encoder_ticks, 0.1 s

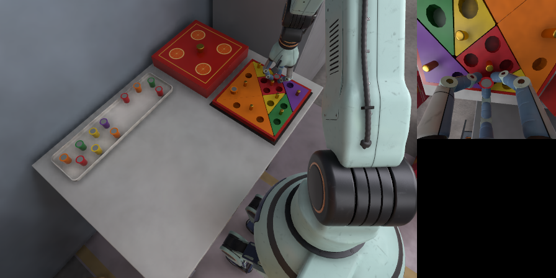R joints 54 44 102 12 30 -43, 276 -414 818, 0 0 -100, 93 -36 0, 19, tips 0 -18 145, 15 8 145, -15 8 145. Torso joints 285. Base. Camera 84 231 1514, 30 -37 -88, -79 -61 -1
2660,2553,3204,2186,2394,1558,19,0,-18,145,15,8,145,-15,8,145,285,0,0,2048

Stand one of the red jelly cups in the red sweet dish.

2660,2551,3204,2186,2395,1558,5,0,-14,144,10,5,143,-10,5,143,285,0,0,2048
